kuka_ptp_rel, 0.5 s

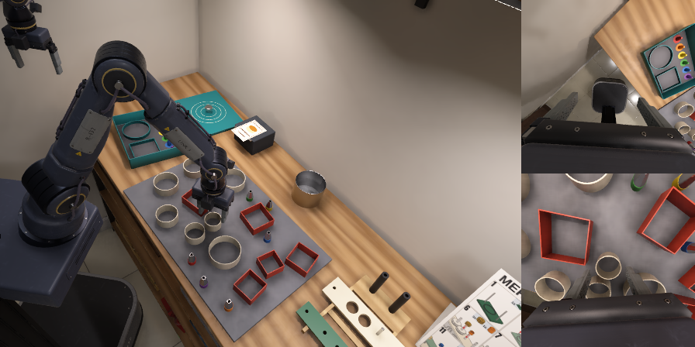R joints 35 18 -39 111 9 36 -63, 190 -548 929, 1 0 -100, -26 -97 0, 64. L joints -28 31 0 79 -18 81 33, 473 56 1154, 0 0 -100, 0 -100 0, 110. Torso joints 574. Base. Camera -414 -662 1791, 68 -1 -73, 11 -99 12

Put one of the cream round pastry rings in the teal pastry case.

R: PTP_REL {A1 0.97, A2 2.42, A3 0.85, A4 -0.45, A5 1.10, A6 -1.12, A7 -0.40}
L: PTP_REL {A1 0.00, A2 0.05, A3 0.00, A4 -0.05, A5 0.00, A6 0.02, A7 0.00}
